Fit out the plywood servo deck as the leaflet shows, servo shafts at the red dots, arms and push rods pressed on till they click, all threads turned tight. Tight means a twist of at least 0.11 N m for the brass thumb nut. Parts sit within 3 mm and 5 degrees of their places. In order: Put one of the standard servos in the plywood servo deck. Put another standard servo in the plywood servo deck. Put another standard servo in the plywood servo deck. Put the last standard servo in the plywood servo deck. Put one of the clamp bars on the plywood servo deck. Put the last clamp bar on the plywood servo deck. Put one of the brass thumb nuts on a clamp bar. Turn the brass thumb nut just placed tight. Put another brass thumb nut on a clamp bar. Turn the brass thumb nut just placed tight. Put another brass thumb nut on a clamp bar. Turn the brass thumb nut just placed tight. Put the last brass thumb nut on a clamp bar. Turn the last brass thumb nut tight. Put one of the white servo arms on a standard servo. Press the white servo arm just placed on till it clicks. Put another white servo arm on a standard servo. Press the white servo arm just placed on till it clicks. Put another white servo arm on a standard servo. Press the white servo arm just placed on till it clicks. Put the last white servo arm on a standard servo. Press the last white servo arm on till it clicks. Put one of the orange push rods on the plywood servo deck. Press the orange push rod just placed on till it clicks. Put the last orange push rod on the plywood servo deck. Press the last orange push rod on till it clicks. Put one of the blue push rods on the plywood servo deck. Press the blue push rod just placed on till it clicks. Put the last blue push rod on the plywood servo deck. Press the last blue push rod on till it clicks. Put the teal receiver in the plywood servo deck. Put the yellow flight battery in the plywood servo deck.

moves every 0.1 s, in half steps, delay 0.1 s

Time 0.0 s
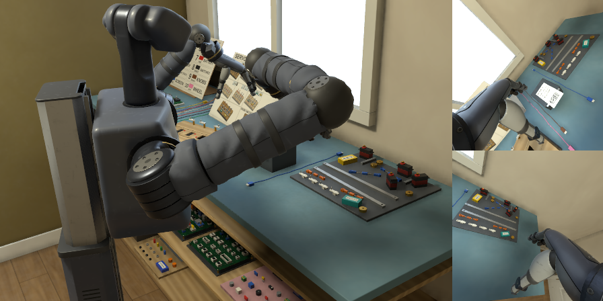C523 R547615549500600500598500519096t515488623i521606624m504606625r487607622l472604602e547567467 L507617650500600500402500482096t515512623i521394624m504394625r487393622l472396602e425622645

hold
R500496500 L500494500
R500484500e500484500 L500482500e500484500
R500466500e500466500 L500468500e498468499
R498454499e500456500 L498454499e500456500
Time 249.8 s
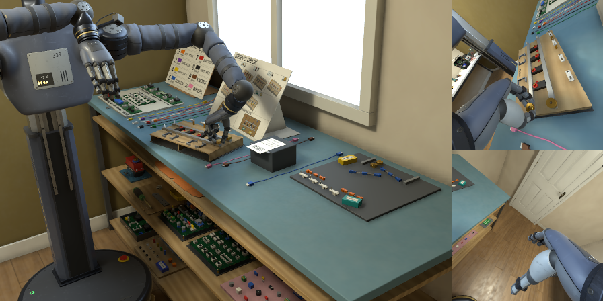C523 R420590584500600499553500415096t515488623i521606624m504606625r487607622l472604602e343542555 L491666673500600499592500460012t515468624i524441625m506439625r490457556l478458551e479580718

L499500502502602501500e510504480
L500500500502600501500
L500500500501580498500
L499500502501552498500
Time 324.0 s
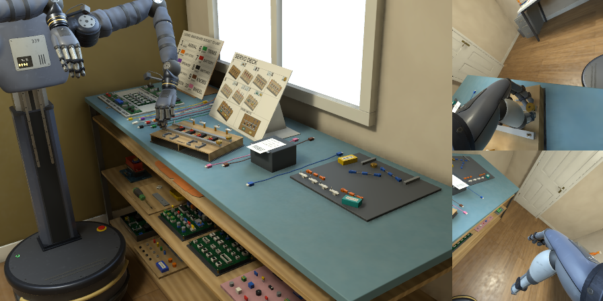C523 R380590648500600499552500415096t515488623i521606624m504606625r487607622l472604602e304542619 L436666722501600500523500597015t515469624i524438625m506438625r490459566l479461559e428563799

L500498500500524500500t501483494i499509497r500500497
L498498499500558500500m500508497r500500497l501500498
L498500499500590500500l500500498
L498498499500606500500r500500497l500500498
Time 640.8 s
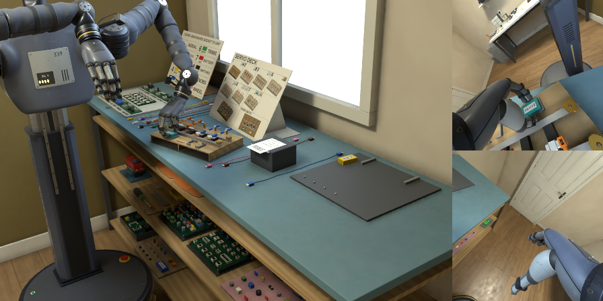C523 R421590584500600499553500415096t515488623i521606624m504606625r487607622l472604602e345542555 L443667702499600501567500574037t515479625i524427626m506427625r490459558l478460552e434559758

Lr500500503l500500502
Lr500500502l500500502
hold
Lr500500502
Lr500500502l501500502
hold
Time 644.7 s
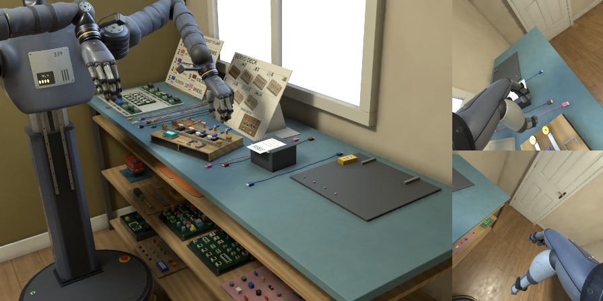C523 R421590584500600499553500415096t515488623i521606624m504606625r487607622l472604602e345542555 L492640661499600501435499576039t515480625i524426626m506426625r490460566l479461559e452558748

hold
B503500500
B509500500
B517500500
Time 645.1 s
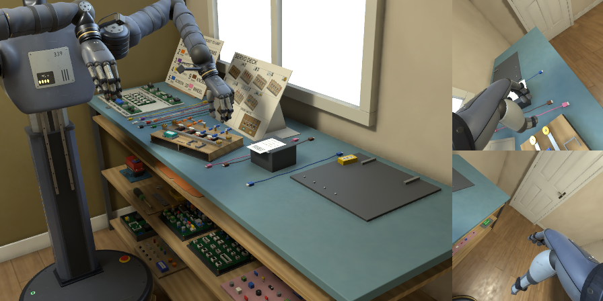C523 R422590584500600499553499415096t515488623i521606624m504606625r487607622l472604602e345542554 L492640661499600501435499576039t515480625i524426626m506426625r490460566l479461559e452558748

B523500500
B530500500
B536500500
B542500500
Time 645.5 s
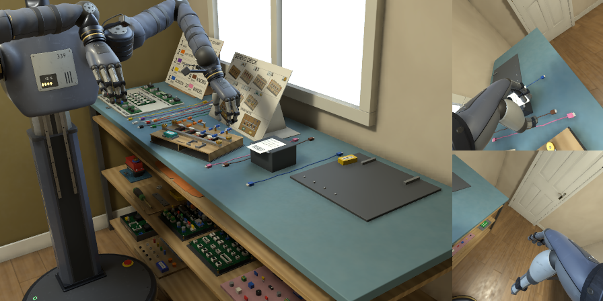C523 R427590574500600499553500415096t515488623i521606624m504606625r487607622l472604602e350542546 L498640651499600501435499576039t515480625i524426626m506426625r490460566l479461559e457558740

B547500500
B552500500
B557500501
B562500501
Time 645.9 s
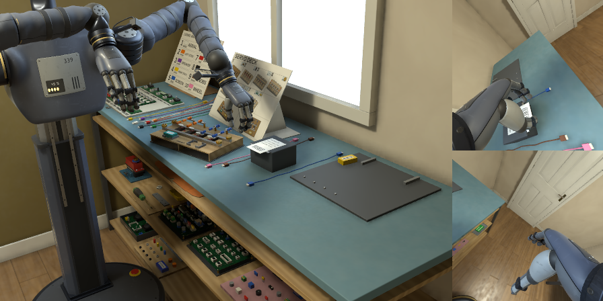C523 R438590557500600499553500415096t515488623i521606624m504606625r487607622l472604602e360542530 L509640634499600501435499576039t515480625i524426626m506426625r490460566l479461559e467558723

B565500500
B568500500
B570500500
B572500500
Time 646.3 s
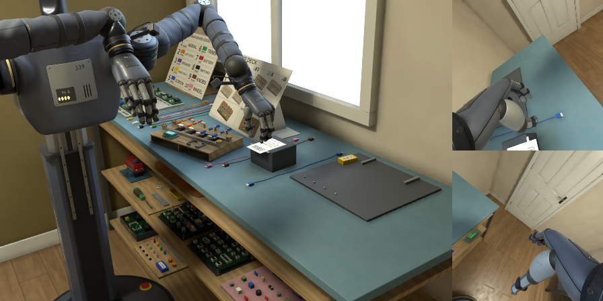C523 R454590532500600499553500415096t515488623i521606624m504606625r487607622l472604602e375542506 L524640610499600501434499576039t515480625i524426626m506426625r490460566l479461559e482558700

B573500500
B574500501
B574500501
B573500500
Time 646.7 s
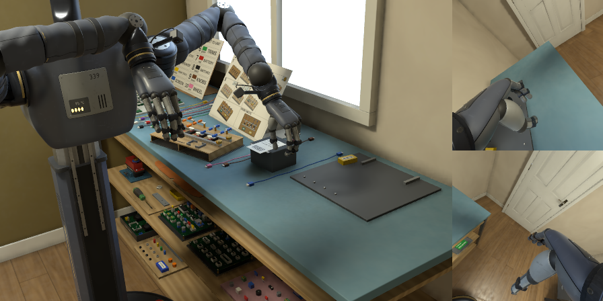C523 R470590506500600499553500415096t515488623i521606624m504606625r487607622l472604602e392542480 L541640583499600501434498575039t515480625i524426626m506426625r490460566l479461559e498558673

B571500500
B569500500
B567500501
B563500500
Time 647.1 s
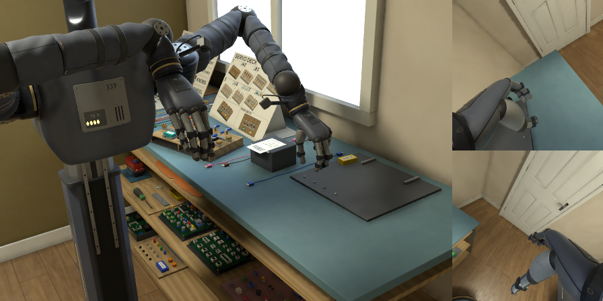C523 R487590480500600499553500415096t515488623i521606624m504606625r487607622l472604602e408542454 L557640557499600501434498575039t515480625i524426626m506426625r490460566l479461559e514558647

B559500500
B555500500
B551500501
B545500500
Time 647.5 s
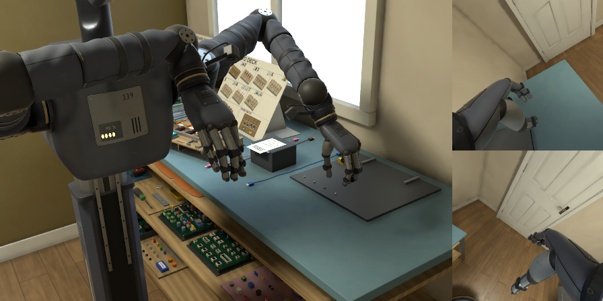C523 R500590459500600500553500415096t515488623i521606624m504606625r487607622l472604602e422542432 L571640536499600501434498575039t515480625i524426626m506426625r490460566l479461559e528558625

B539500500
B533500500
B527500500
B520500500
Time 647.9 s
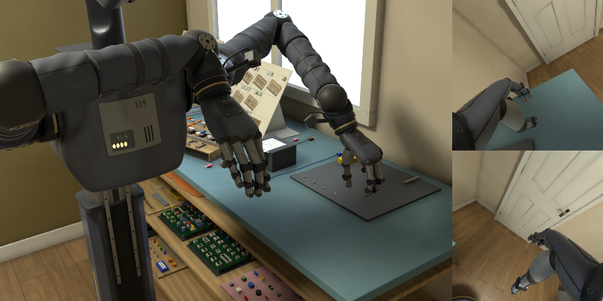C523 R509590445500600500553500415096t515488623i521606624m504606625r487607622l472604602e431542417 L579640522499600501434498575039t515480625i524426626m506426625r490460566l479461559e537558611

B513500500
B506500500
hold
hold
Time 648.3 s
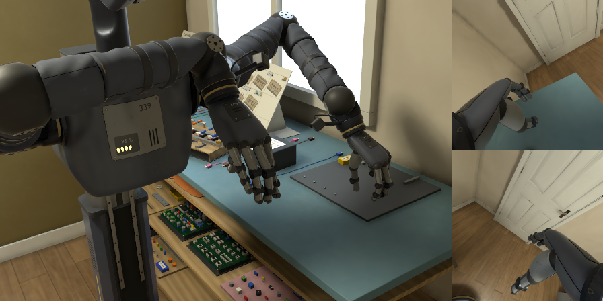C523 R511590441500600500553500415096t515488623i521606624m504606625r487607622l472604602e434542412 L582640518499600501434498575039t515480625i524426626m506426625r490460566l479461559e541558606

hold
hold
hold
hold
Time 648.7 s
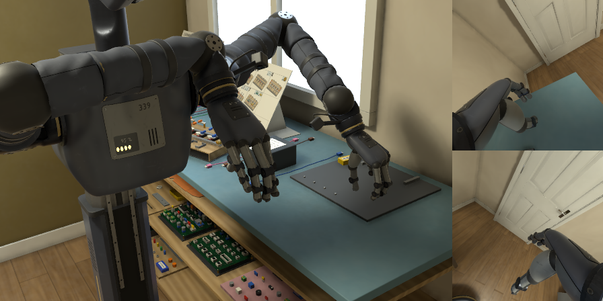C523 R511590441500600499553500415096t515488623i521606624m504606625r487607622l472604602e434542412 L581640519499600501434498575039t515480625i524426626m506426625r490460566l479461559e541558606

hold
L501500510500494500500t500501500i500499500m500499500
L505504519500484500500m500498500
L507508539500470500500
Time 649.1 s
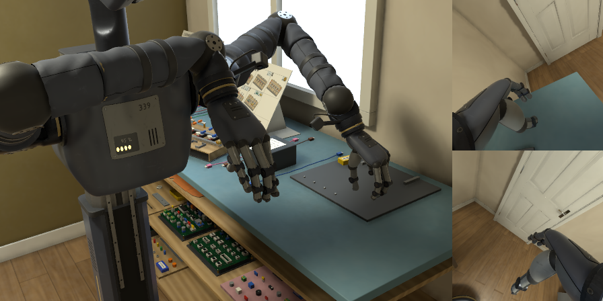C523 R511590441500600499553500415096t515488623i521606624m504606625r487607622l472604602e434542412 L582640520499600501432498573039t515480625i524426626m506426625r490460566l479461559e540558606

L510510560501458498500t500501500
L513512583501444498500
L515514598501434498500e445518532
L515514607500430500500e441520532
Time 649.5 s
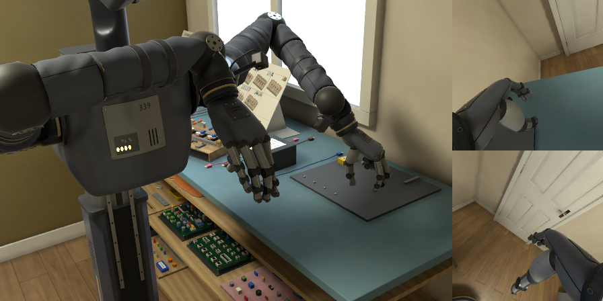C523 R511590441500600499553500415096t515488623i521606624m504606625r487607622l472604602e434542412 L584642534499600501411499545041t515481625i524425626m506424625r490460566l479461559e533559611

L514514609500430500500e444518527
L515516610501430498500
L516516608503428499500
L516516608503428499500
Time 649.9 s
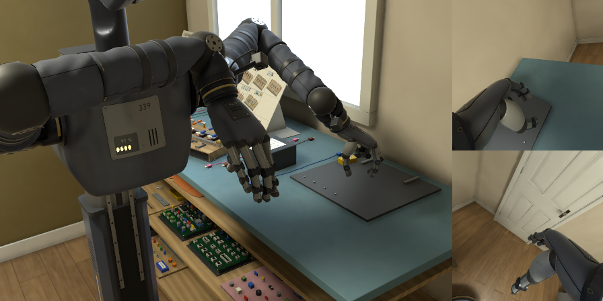C523 R511590441500600499553500415096t515488623i521606624m504606625r487607622l472604602e434542412 L588646558499600500400499494041t515481625i524425626m506424625r490460566l479461559e521563616

L516516608503430499500
L515516610502430501500e487520506
L516514608500428500500
L516514608500428500500
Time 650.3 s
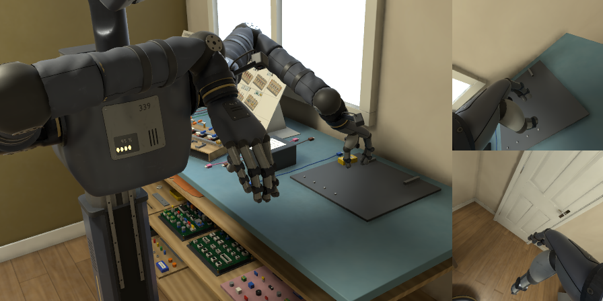C523 R511590441500600499553500415096t515488623i521606624m504606625r487607622l472604602e434542412 L591649581499600500417499445041t515481625i524425626m506424625r490460566l479461559e517567618

L516514608503430499500
L516516608503430499500
L515516607502430501500e522524495
L515514607500430500500e522528495
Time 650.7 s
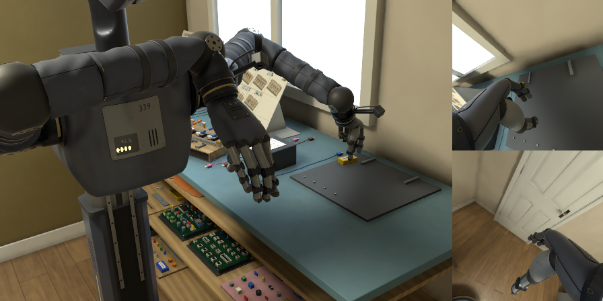C523 R511590441500600499553500415096t515488623i521606624m504606625r487607622l472604602e434542412 L594653605500600500456500410041t515481625i524425626m506424625r490460566l479461559e518570618

L516514608500430500500
L516516608502430501500
L515518603503432499500
L513522590503440499500
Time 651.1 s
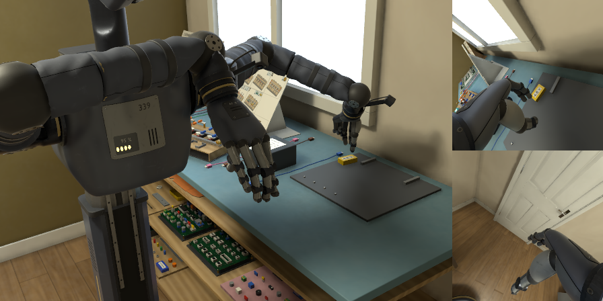C523 R511590441500600499553500415096t515488623i521606624m504606625r487607622l472604602e434542412 L598656628499600499507500400041t515481625i524425626m506424625r490460566l479461559e525576616

L511530574500452500500
L507536551500466500500
L503536530503480499500
L502528513503492499500
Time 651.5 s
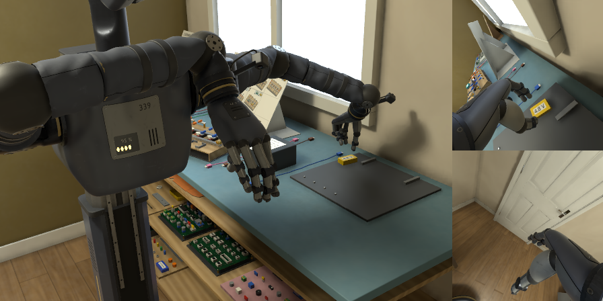C523 R511590441500600499553500415096t515488623i521606624m504606625r487607622l472604602e434542412 L600663642500600499539499408041t515481625i524425626m506424625r490460566l479461559e535582611

L500520504
L500510500
hold
hold
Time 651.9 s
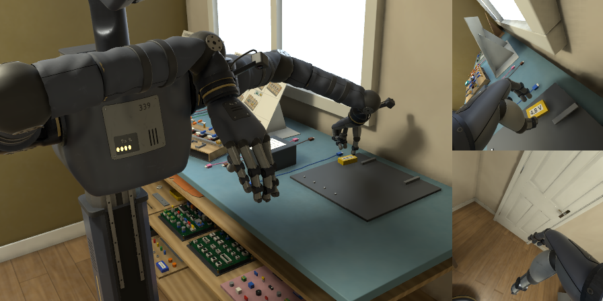C523 R511590441500600499553500415096t515488623i521606624m504606625r487607622l472604602e434542412 L600667643500600500541500409041t515481625i524425626m506424625r490460566l479461559e537585609

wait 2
L500506500
L498514499
L499522497
L501526498
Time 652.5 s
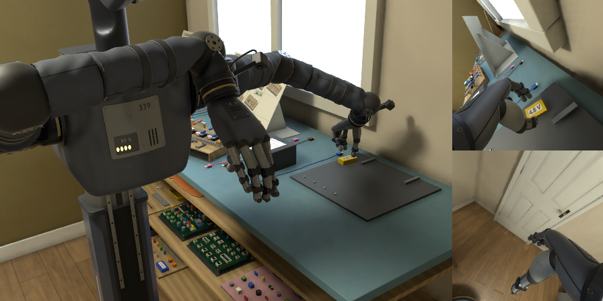C523 R511590441500600499553500415096t515488623i521606624m504606625r487607622l472604602e434542412 L600669643500600500540500409041t515481625i524425626m506424625r490460566l479461559e538586609

L500526500
L500520500
L500512500
L501506498
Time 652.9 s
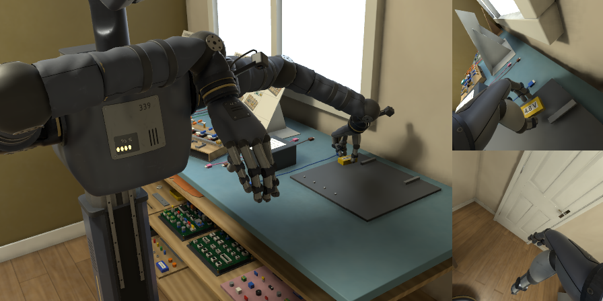C523 R511590441500600499553500415096t515488623i521606624m504606625r487607622l472604602e434542412 L600674643500600500541500409041t515481625i524425626m506424625r490460566l479461559e539588607

L498502499
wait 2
L500500500
Lt500495500i500505500m500504500
Lt500494500i500506500m500505500
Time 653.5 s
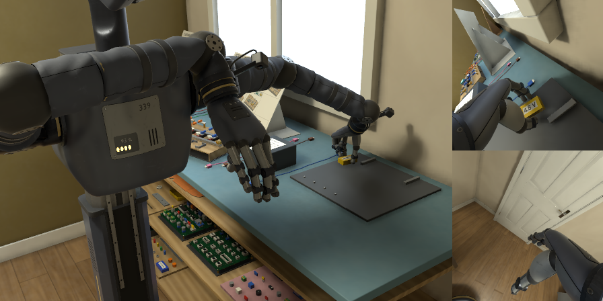C523 R511590441500600499553500415096t515488623i521606624m504606625r487607622l472604602e434542412 L600674643500600500541500409041t515481625i524425626m506424625r490460566l479461559e539589607

Lt500494500i500506500
Lt500495500i500506500m500505500
Lt500495500i500506500m500505500
Lt500500499i500502499m500505500
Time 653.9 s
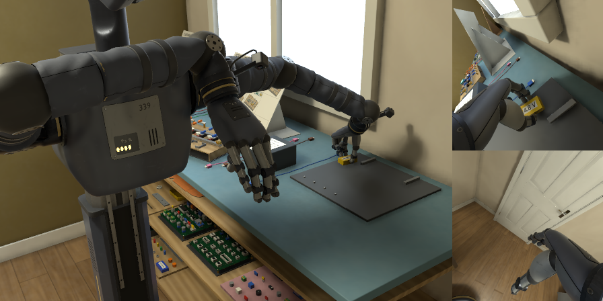C523 R511590441500600499553500415096t515488623i521606624m504606625r487607622l472604602e434542412 L600674643500600500540500409030t515476625i524431626m506430625r490460566l479461559e540589607

Lt500498499i499503499m500501500
Lt501492498i499504499m500501499
Lt501487498i499506499m500502499r500500497l500500498
Lt501485497i499507499m500504499l501500497
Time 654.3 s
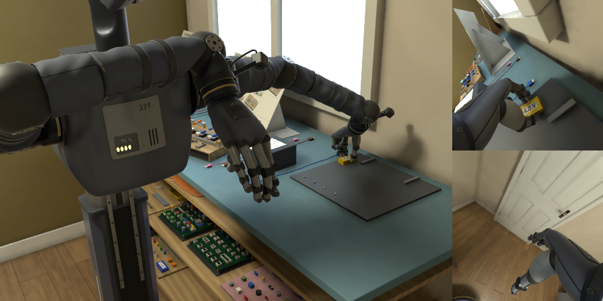C523 R511590441500600499553500415096t515488623i521606624m504606625r487607622l472604602e434542412 L600674643500600500540500409027t515475624i524433626m506432625r490460566l479461559e540589607

Lt501487497m500505498
Li499508498r500500497l501499497
hold
Lr499500497l500500498
Lr499500497l500500498
hold
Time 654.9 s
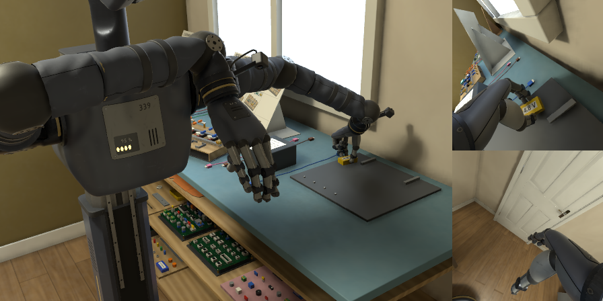C523 R511590441500600499553500415096t515488623i521606624m504606625r487607622l472604602e434542412 L600674643500600500540500409026t514474624i524433626m507432625r490460561l479460555e540589607

L500498500r500499497l500499498
L500494500
L500482500
L498470499t502487497r500499499l500499499
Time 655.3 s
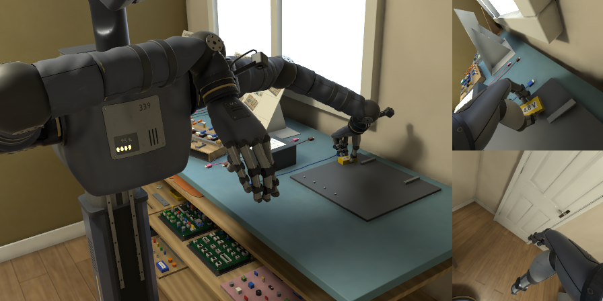C523 R511590441500600499553500415096t515488623i521606624m504606625r487607622l472604602e434542412 L600674643500600500540500409026t514474624i524433626m507432625r490459558l479460552e540589607

L497454501
L498440499
L497436486500504500500r500499499l500499499
L496440467500508500500e472474518
